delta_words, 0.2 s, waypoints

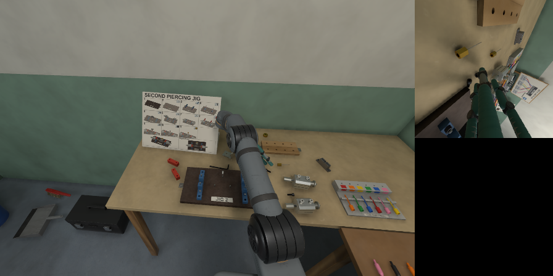R 280 671 572, 68 65 -34, 68 -38 63, 38. Base. Camera 711, 0 66 75, 100 0 0

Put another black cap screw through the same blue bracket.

R right 1 down 3 near 1 tipaway 0 close 13 B500500500
